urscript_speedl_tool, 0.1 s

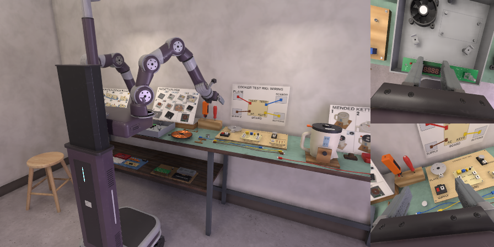R 201 284 1418, 48 53 70, 82 0 -57, 94. L -324 462 1603, 14 93 33, 90 1 -43, 39. Base. Camera 575, 0 29 96, 100 1 0

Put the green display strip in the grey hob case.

speedl(in_tool([0.000, 0.000, 0.000, 0.00, 0.00, 0.00]), a=5) # right
rq_move(0) # right
speedl(in_tool([-0.024, 0.003, 0.056, 0.00, 0.00, 0.00]), a=5) # left
rq_move(255) # left
set_base([0.000, 0.000, 0.00])
